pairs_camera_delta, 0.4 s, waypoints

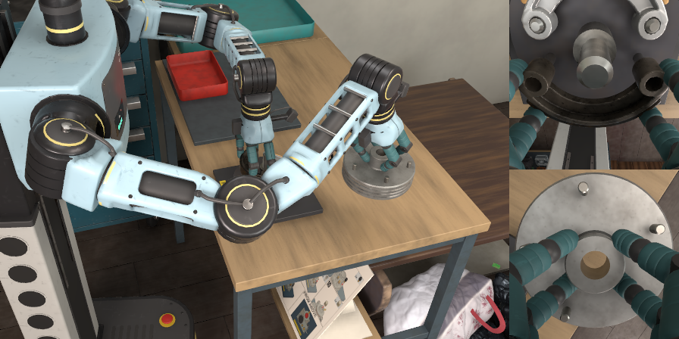R 243 -29 1095, 22 53 82, 76 44 -49, 23, tips 19 -18 130, 19 20 131, -19 20 130, -19 -19 130. L 0 -13 1238, -2 76 65, 30 62 -73, 92, tips 20 53 131, 19 -55 131, -19 -45 133, -19 43 133. Base. Camera 887, 2 -76 -65

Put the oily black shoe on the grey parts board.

R: position x=-1 y=-2 z=-2 rotation rx=+0.0 ry=+0.0 rz=-0.1 grip=-15 thumb thumb_x=-1 thumb_y=+26 thumb_z=-13 index index_x=+2 index_y=-42 index_z=-28 middle middle_x=+2 middle_y=-39 middle_z=-24 ring ring_x=+2 ring_y=+36 ring_z=-22 | L: position x=-4 y=-70 z=-17 rotation rx=+0.0 ry=+1.5 rz=-1.8 grip=-15 thumb thumb_x=-1 thumb_y=-36 thumb_z=-3 index index_x=+0 index_y=+54 index_z=-9 middle middle_x=+0 middle_y=+45 middle_z=-10 ring ring_x=+0 ring_y=-43 ring_z=-10
